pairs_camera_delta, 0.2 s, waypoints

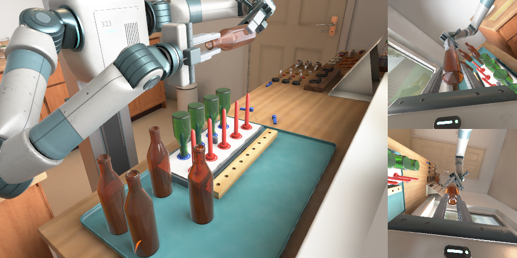R 52 -218 671, 59 -41 70, -5 -88 -47, 26. L 139 -269 767, -41 64 -65, -57 38 73, 58. Base. Camera 498, -5 -88 -47

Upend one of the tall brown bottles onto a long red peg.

R: position x=+0 y=-1 z=+0 rotation rx=+0.0 ry=-0.2 rz=+0.4 grip=+20 | L: position x=-1 y=+1 z=+0 rotation rx=+0.5 ry=-0.7 rz=-0.5 grip=-10 | base forward=+0 left=+0 turn_left=+0.0
